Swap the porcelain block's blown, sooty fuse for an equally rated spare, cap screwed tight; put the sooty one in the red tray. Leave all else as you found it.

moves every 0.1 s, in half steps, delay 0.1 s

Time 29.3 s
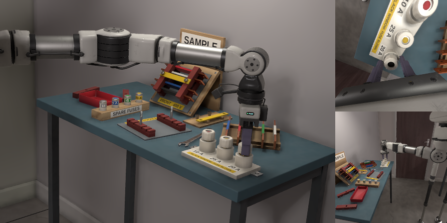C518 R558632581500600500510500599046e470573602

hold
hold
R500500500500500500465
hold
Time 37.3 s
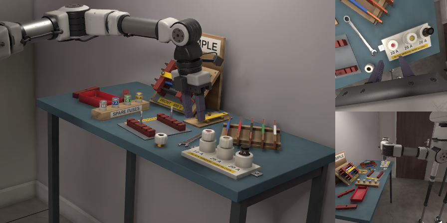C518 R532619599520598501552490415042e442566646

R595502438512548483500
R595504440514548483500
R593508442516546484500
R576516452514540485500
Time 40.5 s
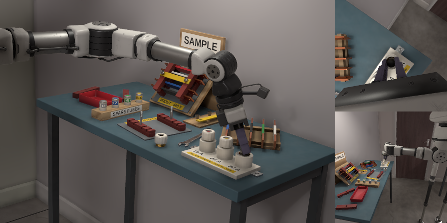C518 R559631581536593501502500400021e459573627

R498446502500498500500
R495442506500494500500
R484432520500490502500
R468428537500484504500e475464527
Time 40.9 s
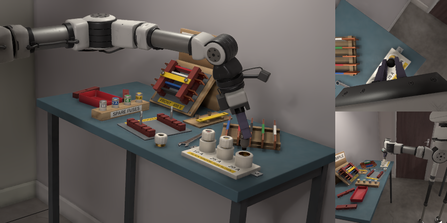C518 R558618583536593502506500400021e458566628

R447442557498482504500e458474550
R433464573498482504500
R427486580500480504500
R426500582500480504500
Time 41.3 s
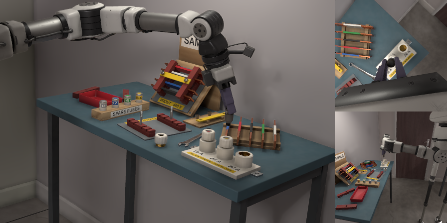C518 R545609598533594506520499402021e447561640

R426504582500480502500
R424506582500480502500
R424506582500480504500
R424504582500480504500
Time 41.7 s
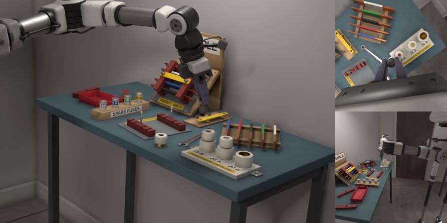C518 R529610616530595511535499406021e431560653

R426504582500480502500
R426504582500480502500
R426504582500480502500
R426504582500480502500
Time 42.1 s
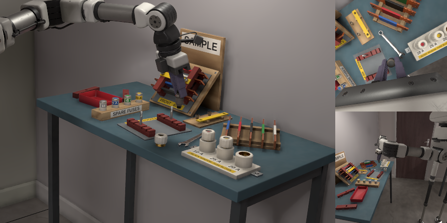C518 R513611634527595515548500412021e413560661

R426504582500482500500
R424504582500482500500e415510521
R424504582500480500500
R426506582502480502500
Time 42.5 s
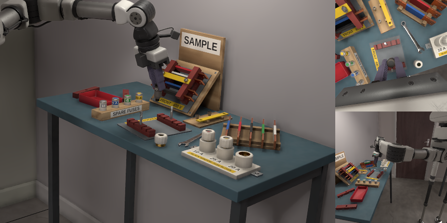C518 R497612652525595518560499420021e394561666

R426504582502480502500
R426504582502480500500
R424504582502480498500
R424504582502480500500
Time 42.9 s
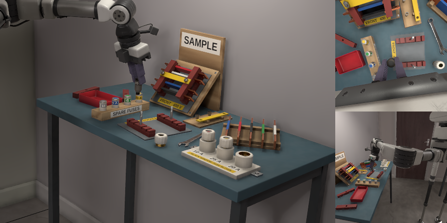C518 R481613670522595523572500430021e377562667

R426504582502480500500
R426504582502480498500
R424506582502480498500
R427510580502480498500
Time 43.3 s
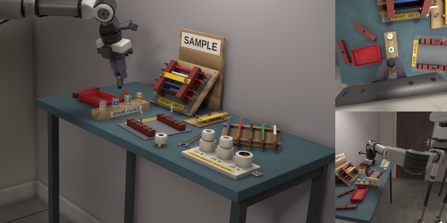C518 R465614688519594527581500442021e363563665

R431520577502480498500
R438530570502482498500
R456536549
R475536525500496500500
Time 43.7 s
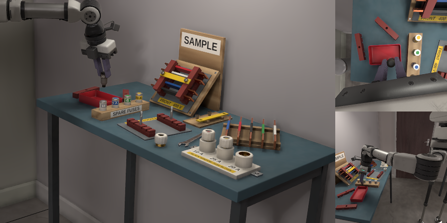C518 R453620703517594530587500451021e354566663

R491522509
R498508502
hold
hold
R498510514
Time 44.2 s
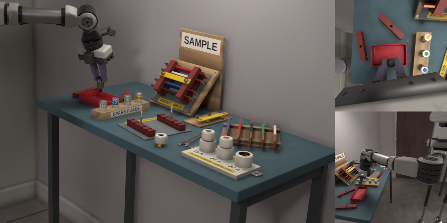C518 R452623704517594531588500452021e353568663

R495520528500498500500
R495534526500496500500
R496542518
R497538510502498500500
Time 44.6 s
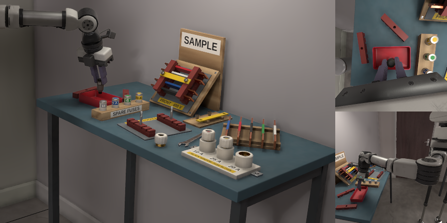C518 R451628708516594531589500454021e354571663

R500526504
R500518498
R500514498
R500508500
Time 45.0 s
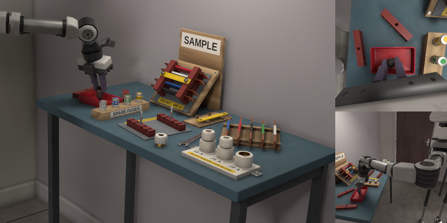C518 R451634709516594531589500454021e354574663

hold
R500500500
hold
hold
R500502500
R500504500
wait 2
R500504500498500500521
hold
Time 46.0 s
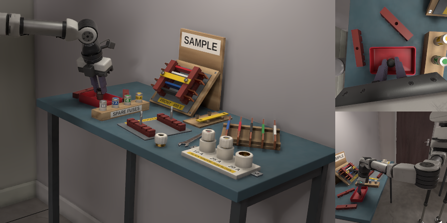C518 R451635709516593532589500454021e354574663

hold
hold
hold
hold
